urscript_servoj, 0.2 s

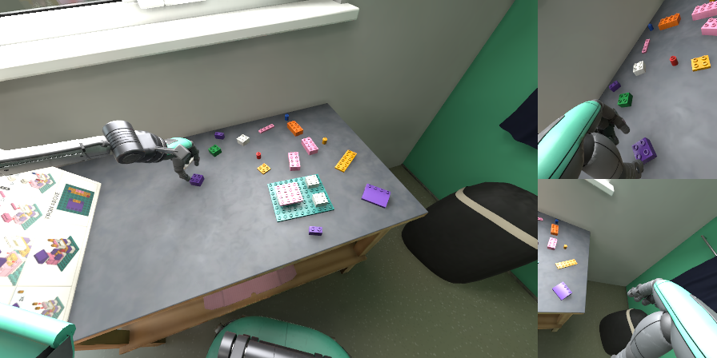R joints 65 110 -19 130 103 -75 32, 396 -339 377, 0 0 -100, 100 0 0, 96, tips 15 -12 123, 21 106 124, 4 106 125, -13 107 122, -28 104 102. L joints 104 83 -114 116 50 -42 51, 508 337 60, 0 0 -100, -100 3 0, 26, tips 15 -18 124, 15 -76 125, 6 -43 74, -10 -40 66, -22 -39 59. Torso joints 173. Base. Head 12 40. Camera 174 18 508, 59 16 -79, 20 -98 -5
servoj([1.1266, 1.9196, -0.3361, 2.2631, 1.8013, -1.3174, 0.5603]) # right
rq_move(0) # right
set_thumb([0.015, -0.012, 0.123]) # right
set_index([0.021, 0.106, 0.124]) # right
set_middle([0.004, 0.106, 0.125]) # right
set_ring([-0.013, 0.107, 0.122]) # right
set_little([-0.028, 0.104, 0.102]) # right
servoj([1.8090, 1.4415, -1.9820, 2.0216, 0.8792, -0.7267, 0.8847]) # left
rq_move(185) # left
set_thumb([0.015, -0.018, 0.124]) # left
set_index([0.015, -0.076, 0.125]) # left
set_middle([0.006, -0.043, 0.074]) # left
set_ring([-0.010, -0.040, 0.066]) # left
set_little([-0.022, -0.039, 0.059]) # left
set_torso([0.173])
set_base([0.000, 0.000, 0.0000])
set_head([0.2101, 0.6968])

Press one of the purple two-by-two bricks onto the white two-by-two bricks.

servoj([1.1248, 1.9184, -0.3342, 2.2629, 1.8004, -1.3182, 0.5611]) # right
servoj([1.7638, 1.4190, -1.9969, 1.9837, 0.8380, -0.6668, 0.9017]) # left
set_thumb([0.015, -0.019, 0.124]) # left
set_index([0.015, -0.075, 0.125]) # left
set_middle([0.006, -0.044, 0.074]) # left
set_little([-0.021, -0.039, 0.059]) # left
set_base([0.000, 0.000, 0.0002])
